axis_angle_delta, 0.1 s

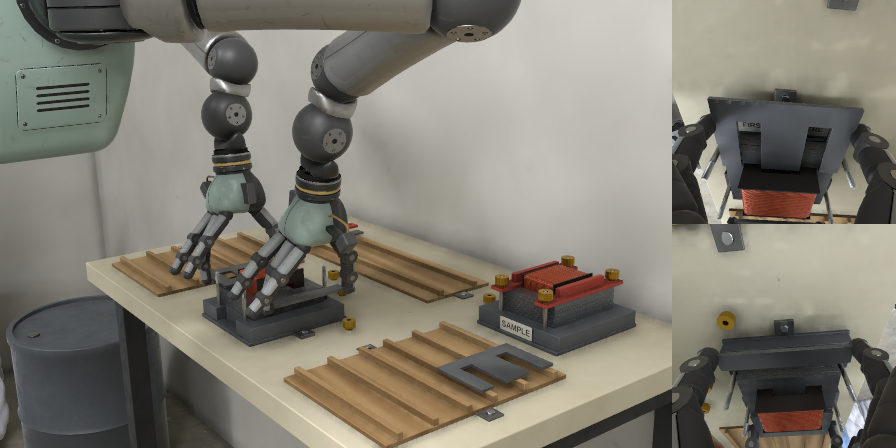R 359 -118 64, -1 20 -98, -100 -1 1, 113, tips 0 -67 146, 23 101 130, 0 64 148, -23 103 129. L 357 70 55, -1 -13 -99, 100 1 -1, 113, tips 0 66 146, 23 -103 128, 0 -64 148, -23 -103 129. Base. Camera -221 -1081 470, 53 81 -27, 83 -55 -3

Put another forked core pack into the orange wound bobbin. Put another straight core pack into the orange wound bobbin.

right position: -0.1 1.9 -0.2; rotation: 0.99 -0.15 -0.04 0.3; gripper: 9.8; thumb: 0.0 4.0 0.1; index: 0.0 0.1 -0.1; middle: 0.0 -6.0 -0.7; ring: 0.0 0.0 0.0
left position: 0.0 -0.7 0.0; rotation: 0.91 -0.15 0.39 0.1; gripper: 9.8; thumb: 0.0 -4.1 0.0; index: 0.0 0.0 0.0; middle: 0.0 6.1 -0.7; ring: 0.0 0.0 0.0
base: 0.0 0.0 0.0
